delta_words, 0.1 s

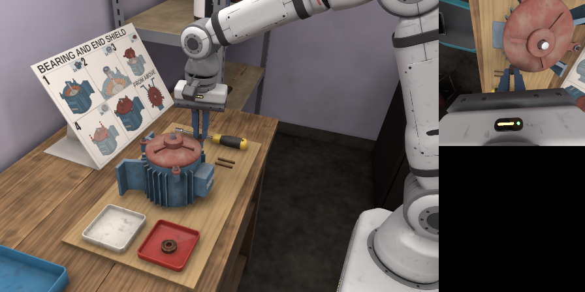R -21 448 691, 1 100 0, -99 1 14, 9. Camera 602, 3 57 82, 100 -5 0

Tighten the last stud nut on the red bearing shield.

R right 0 cw 30 close 9
